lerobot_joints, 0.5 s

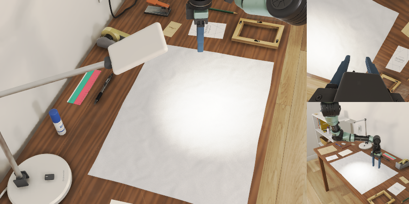R joints -22 40 107 97 -38 -84 -58, 285 -248 837, 0 0 -100, -45 -89 0, 44. Torso joints 750. Camera 738 526 1593, -22 -62 -75, -90 42 -8
{"j1.pos": -22.5, "j2.pos": 39.7, "j3.pos": 107.4, "j4.pos": 96.6, "j5.pos": -37.7, "j6.pos": -84.4, "j7.pos": -58.3, "grip.pos": 55, "t1.pos": 750.5}

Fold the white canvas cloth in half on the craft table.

{"j1.pos": -11.9, "j2.pos": 35.6, "j3.pos": 110.8, "j4.pos": 87.0, "j5.pos": -34.0, "j6.pos": -75.6, "j7.pos": -49.3, "grip.pos": 55, "t1.pos": 750.6}
